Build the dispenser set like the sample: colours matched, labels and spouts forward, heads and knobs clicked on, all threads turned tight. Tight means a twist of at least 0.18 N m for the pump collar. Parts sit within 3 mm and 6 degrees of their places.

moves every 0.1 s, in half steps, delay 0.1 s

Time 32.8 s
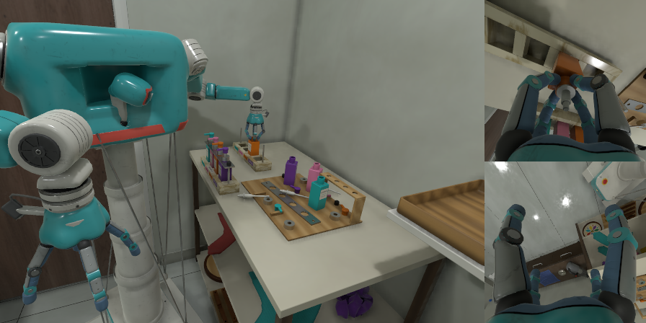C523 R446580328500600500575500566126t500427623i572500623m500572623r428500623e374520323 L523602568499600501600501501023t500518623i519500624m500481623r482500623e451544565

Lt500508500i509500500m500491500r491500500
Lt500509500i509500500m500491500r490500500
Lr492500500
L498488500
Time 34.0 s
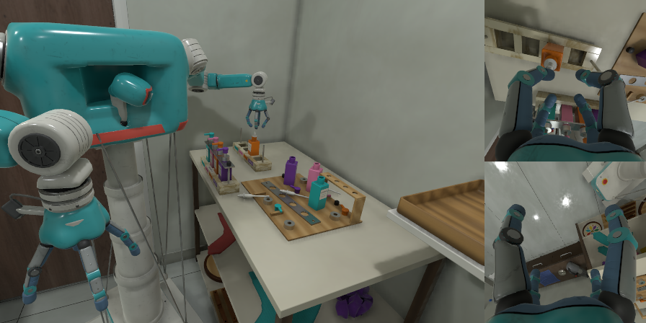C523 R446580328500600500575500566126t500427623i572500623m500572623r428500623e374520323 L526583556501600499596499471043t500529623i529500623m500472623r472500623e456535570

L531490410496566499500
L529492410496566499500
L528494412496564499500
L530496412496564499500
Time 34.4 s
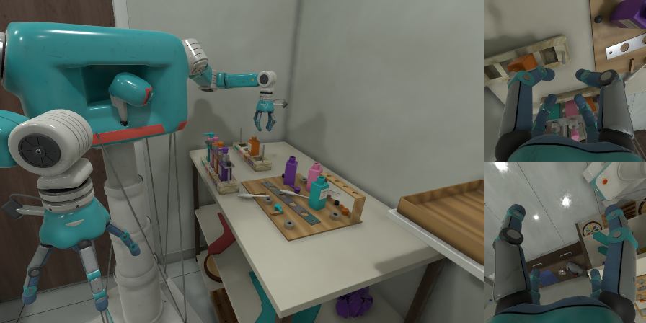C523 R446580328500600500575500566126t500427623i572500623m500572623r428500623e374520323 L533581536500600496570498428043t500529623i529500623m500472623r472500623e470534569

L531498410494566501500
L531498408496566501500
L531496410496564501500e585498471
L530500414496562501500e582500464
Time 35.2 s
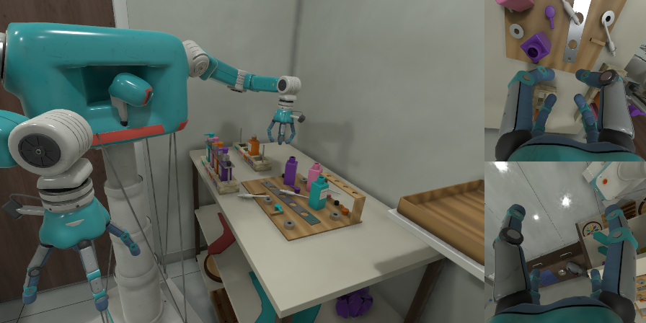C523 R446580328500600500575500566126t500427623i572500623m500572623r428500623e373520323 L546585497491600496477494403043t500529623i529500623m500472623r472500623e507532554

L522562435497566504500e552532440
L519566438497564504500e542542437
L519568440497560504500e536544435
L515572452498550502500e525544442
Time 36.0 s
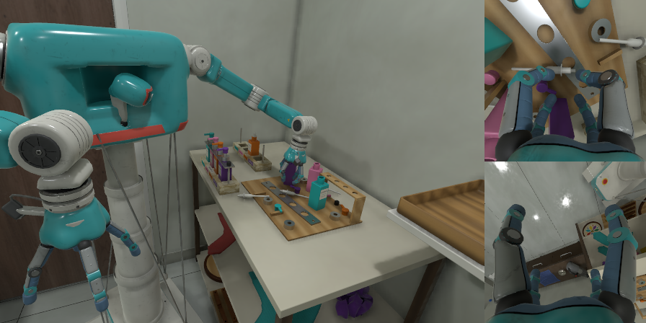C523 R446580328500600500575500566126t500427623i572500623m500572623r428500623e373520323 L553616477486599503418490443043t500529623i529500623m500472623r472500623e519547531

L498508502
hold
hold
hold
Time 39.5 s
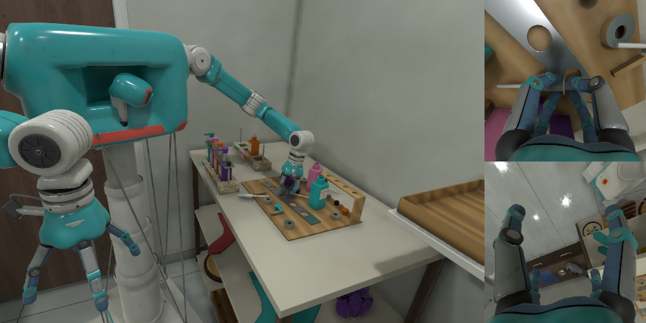C523 R446580328500600500575500566126t500427623i572500623m500572623r428500623e373520323 L552626477486599503418491444019t500514623i517500624m500481623r485500624e517551530

Lt500495496i487500494m500513495r511500494
Lt500491494i483500491m500517492r516500491
Li485500492m500515493r514500492
L498494500t500493496r513500493
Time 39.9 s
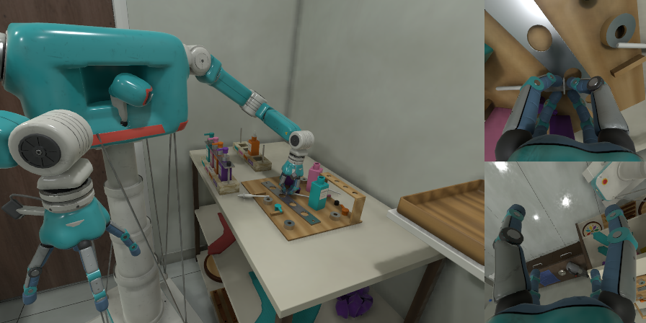C523 R446580328500600500575500566126t500427623i572500623m500572623r428500623e373520323 L552626477486599503418491444015t500512622i514500623m500484622r486500622e517551530

L498486500
L500470502
L499452504
L499428508e504470521
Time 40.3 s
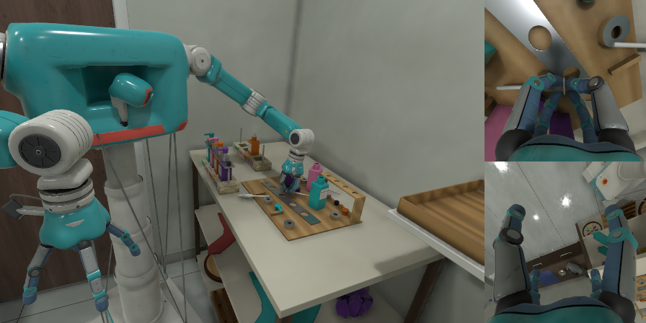C523 R446580328500600500575500566126t500427623i572500623m500572623r428500623e373520323 L552622477486599503418491444014t500512621i514500623m500484623r486500622e518548531

L502406513e507458528
L501398516e511450526
L501398516e509446528
L501416514500502500500e509454520
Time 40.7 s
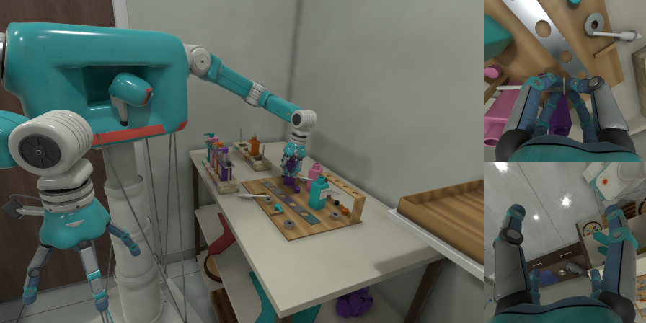C523 R446580328500600500575500566126t500427623i572500623m500572623r428500623e374520323 L553602480487599503418491444014t500512621i514500623m500484623r486500622e519538538

L500442510e506470509
L501468506
L502486502
hold
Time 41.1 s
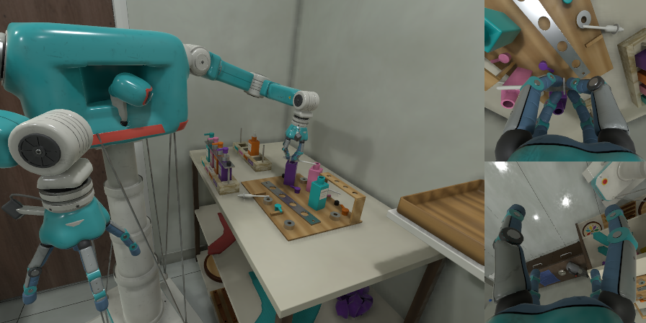C523 R446580328500600500575500566126t500427623i572500623m500572623r428500623e374520323 L553591481487599503418491444014t500512621i514500623m500484623r486500622e520533540

hold
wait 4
L498500502
L496502497502496502500
L492504490501492504500
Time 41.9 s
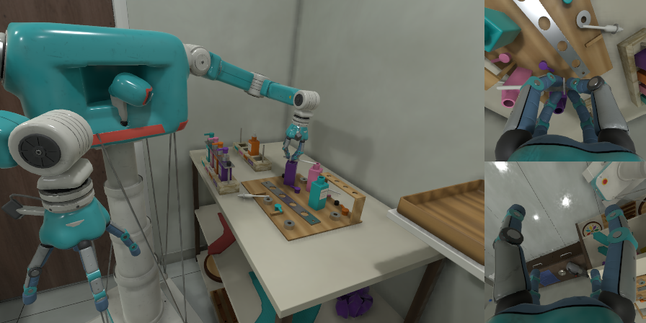C523 R446580328500600500575500566126t500427623i572500623m500572623r428500623e374520323 L553592481486599503418490444014t500512621i514500623m500484623r486500622e520534539

L489508484501486506500e506508487
L484512479500480510500e509508483
L481514472501474514500e510510479
L477512467501466518500e510512477
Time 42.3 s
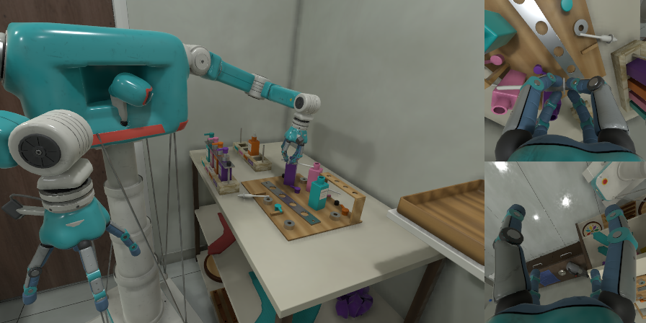C523 R446580328500600500575500566126t500427623i572500623m500572623r428500623e374520323 L550595477479598502426486434014t500512621i514500623m500484623r486500622e522536535

L476510463498456522500e508512481
L476504463495446526500e504508489
L478496463490434531500e498504502
L482486466483422536500e484504519
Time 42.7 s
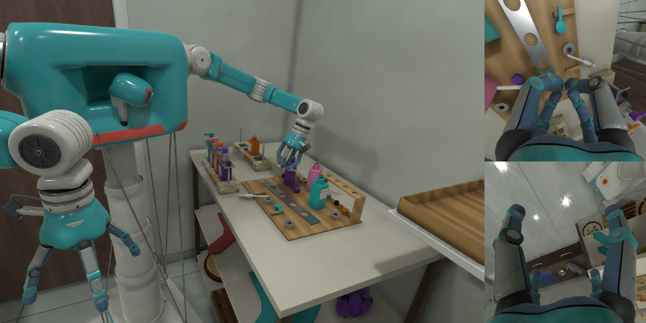C523 R446580328500600500575500566126t500427623i572500623m500572623r428500623e373520323 L545596468464592489459474413014t500512621i514500623m500484623r486500622e523538533

L489476474477416536500e470504539
L497470485474420530500e460502552
L503470494475428524500e451504556
L506468501474436518500e445504555
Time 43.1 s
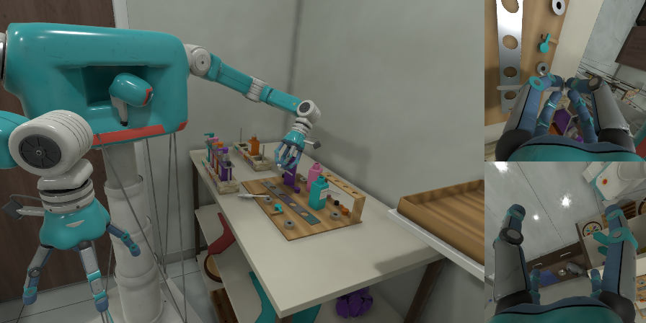C523 R446580328500600500575500566126t500427623i572500623m500572623r428500623e374520323 L543591462461577450523456413014t500512621i514500623m500484623r486500622e515538543

L507468505471440513500e437506556
L510464512470438511500e429508556
L514460521468436508500e419512554
L517456528467434502500e409512551
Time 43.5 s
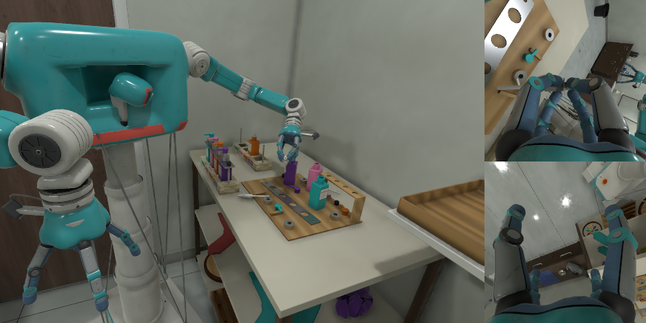C523 R446580328500600500575500566126t500427623i572500623m500572623r428500623e374520323 L546584463486560421563444446014t500512621i514500623m500484623r486500622e499540555

L520452536466432498500e402512545
L522448545465434494500e399512539
L523446553465436490500e399514528
L523442563470438486500e401516519
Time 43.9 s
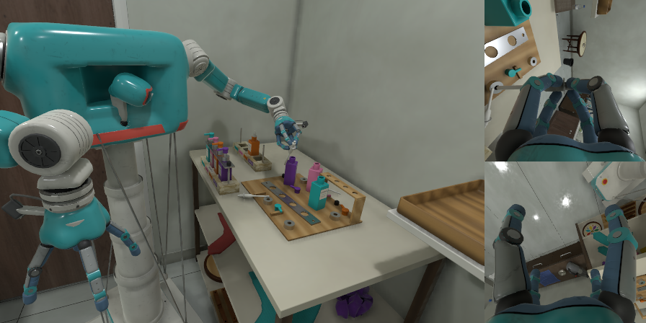C523 R446580328500600500575500566126t500427623i572500623m500572623r428500623e374520323 L552573472531538413576435499014t500512621i514500623m500484623r486500622e478542564

L523436575473438483500e401516510
L519436583475442481500e410510504
L512442577479452482500
L507454562486466485500
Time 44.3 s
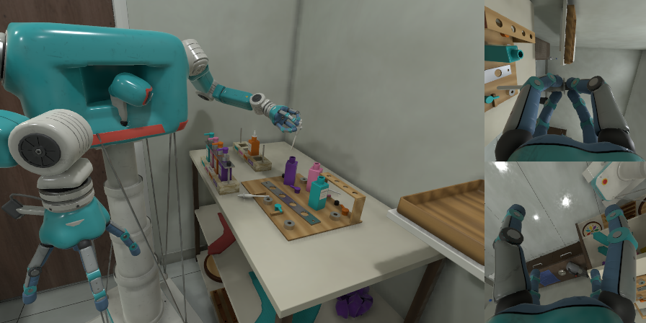C523 R446580328500600500575500566126t500427623i572500623m500572623r428500623e374520323 L557559489570515430557430543014t500512621i514500623m500484623r486500622e459542566

L504464547492476490500
L503470539494480491500e489462518
L502474535493482493500e491466515
L501478531495486493500e490476508
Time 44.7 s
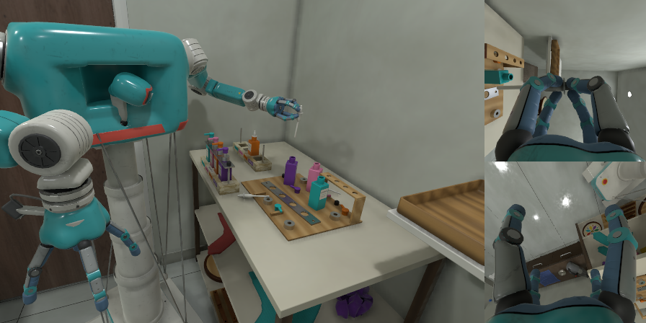C523 R446580328500600500575500566126t500427623i572500623m500572623r428500623e374520323 L559552500583504444542429557014t500512621i514500623m500484623r486500622e455535570

L498482522497490495500
L499488516498494498500
hold
hold
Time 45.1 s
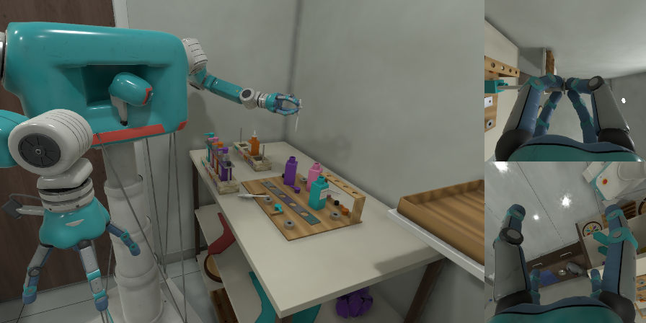C523 R446580328500600500575500566126t500427623i572500623m500572623r428500623e373520323 L559548504586501450536429561014t500512621i514500623m500484623r486500622e454532571

hold
L500510500
L500526500e490536486
L500548502500498500500e495536485
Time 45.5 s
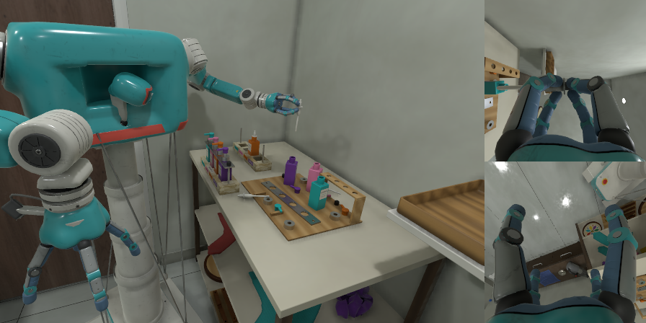C523 R446580328500600500575500566126t500427623i572500623m500572623r428500623e373520323 L559550504586501450536429561014t500512621i514500623m500484623r486500622e453536569

L502568502e510522492
L500578500e525510496
L500574498498500500500e529506499
L500556500e523508498
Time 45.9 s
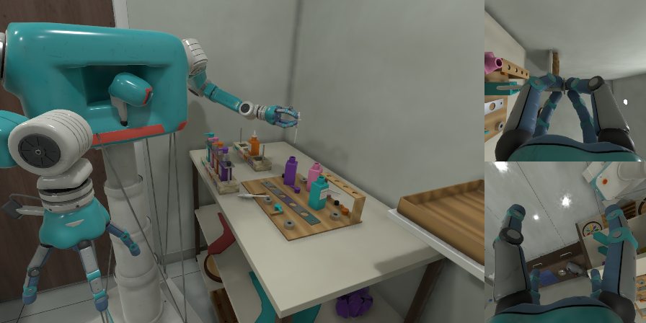C523 R446580328500600500575500566126t500427623i572500623m500572623r428500623e373520323 L559565504587500450536429561014t500512621i514500623m500484623r486500622e457539568

L498534500e513508496
L498514502e505504497
L500502502
hold
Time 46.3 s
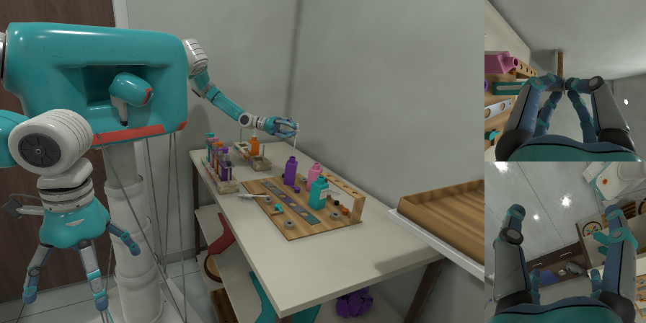C523 R446580328500600500576500566126t500427623i572500623m500572623r428500623e374520323 L558572504587500450535429561014t500512621i514500623m500484623r486500622e458540567

hold
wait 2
L498504502502500498500
L497512504505500497500
L497522506505500497500
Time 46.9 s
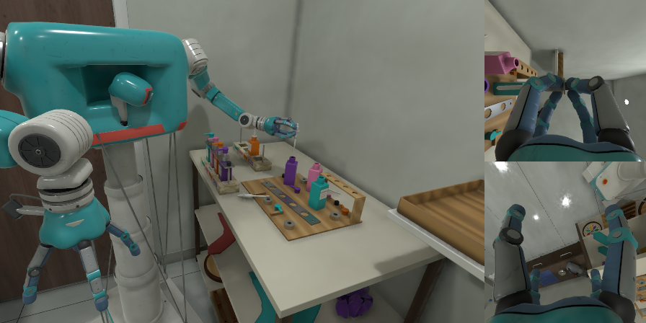C523 R446580328500600500575500566126t500427623i572500623m500572623r428500623e373520323 L558573504587500450535429561014t500512621i514500623m500484623r486500622e459541567

L497530506503500496500
L498538502
L500544502
L502550502
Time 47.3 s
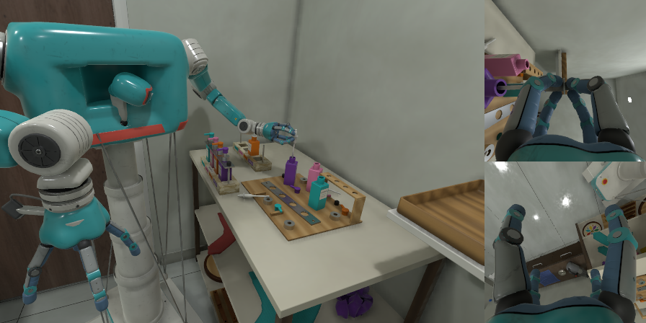C523 R446580328500600500575500566126t500427623i572500623m500572623r428500623e373520323 L558581505586499450534427559014t500512621i514500623m500484623r486500622e461543566

L500554500
L500546500
L500534502
L500526502
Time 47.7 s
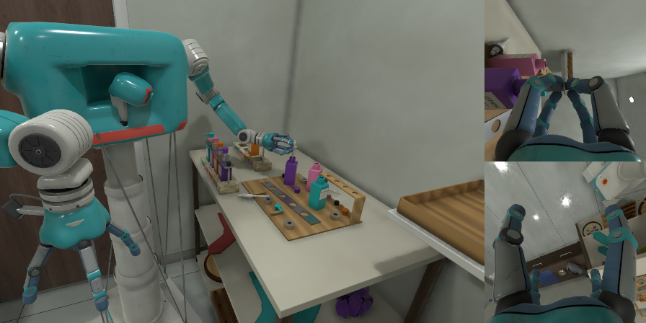C523 R446580328500600500575500566126t500427623i572500623m500572623r428500623e373520323 L558592505586499450534427559014t500512621i514500623m500484623r486500622e465547563

L500520502
L500512500
L500508500
hold
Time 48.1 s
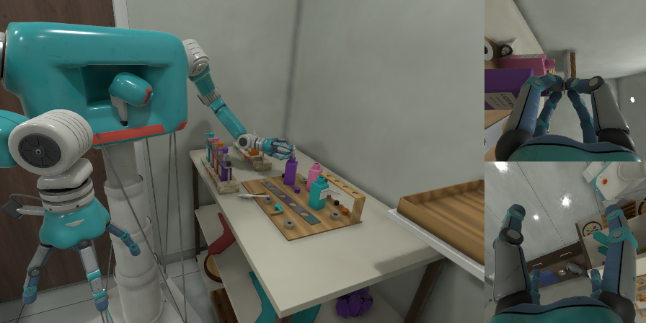C523 R446580328500600500575500566126t500427623i572500623m500572623r428500623e373520323 L558596505586499450534427559014t500512621i514500623m500484623r486500622e466549562

hold
hold
Lt500495497i487500493m500512494r511500494
L500498502502498498500t500503500i498500498m500503498r501500498
Lt500513501i509500500m500492500r490500500
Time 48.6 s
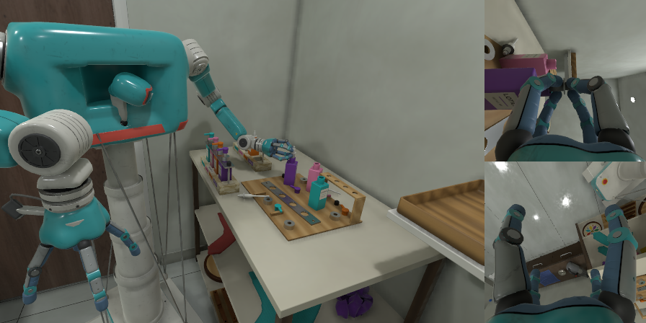C523 R446580328500600500575500566126t500427623i572500623m500572623r428500623e373520323 L558597505587499450533426559015t500512621i515500623m500484623r486500622e466549562

L498498500500500500500t500516502i513500501m500489501r486500501
Lt500514502i514500501m500488501r485500502
Lt500507501i509500501m500489501r491500502
L493494505t500502500i504500500m500491500r496500500
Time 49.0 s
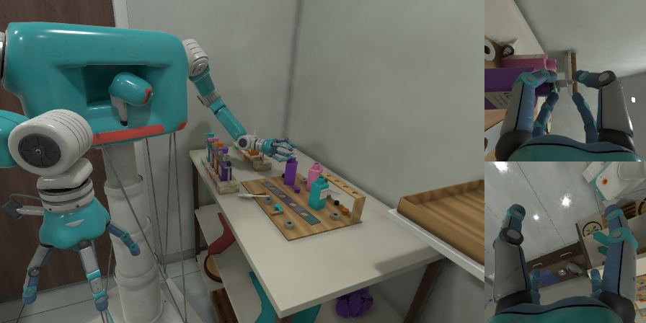C523 R446580328500600500575500566126t500427623i572500623m500572623r428500623e374520323 L558596505587499450533426559041t500528623i527500623m500473623r473500623e466549562

L484488509r499500500
L475478516501500504500m500500499
L470466517506500511500i499500500m500503500
L482454511514500525500e453454526
